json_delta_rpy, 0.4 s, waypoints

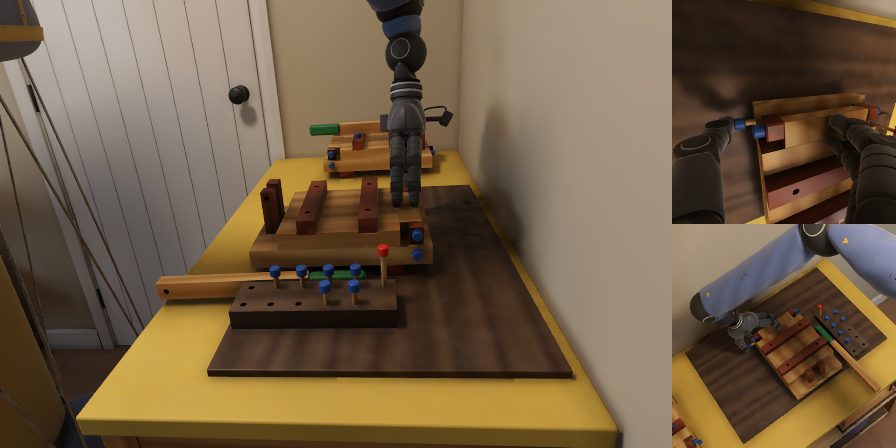R 853 -202 91, -11 -32 -94, -32 -89 34, 124, tips 0 -77 181, 15 69 179, -15 70 179. Base. Camera 605 -980 394, 12 91 -40, 98 -17 -8

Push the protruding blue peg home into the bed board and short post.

{"arm": {"position": {"x": -2.4, "y": -7.4, "z": -7.9}, "rotation": {"roll": 0.1, "pitch": 0.0, "yaw": -0.8}, "grip": 0.50, "thumb": {"thumb_x": 0.0, "thumb_y": 24.6, "thumb_z": -1.2}, "index": {"index_x": 0.0, "index_y": -25.3, "index_z": -0.1}, "middle": {"middle_x": 0.0, "middle_y": -25.3, "middle_z": -0.1}}}
